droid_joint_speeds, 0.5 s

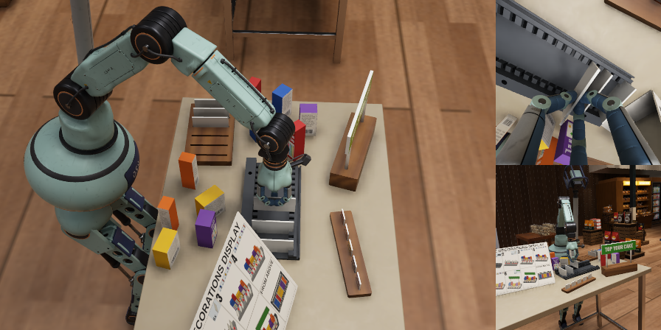R joints 22 33 88 3 52 67, 503 -207 102, 0 -1 -100, 0 -100 1, 1, tips 0 -11 146, 6 4 146, -6 4 146. Torso joints 281. Base. Camera 537 -1206 1389, -7 65 -75, 100 7 -2

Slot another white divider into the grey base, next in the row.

[0.03, 0.03, -0.02, 0.06, 0.00, -0.08, 1.00, 0.000, 0.000, 0.000, 0.000, 0.000, 0.000, 0.000, 0.000, 0.000, 0.000, 0.000, 0.000, 0.000]
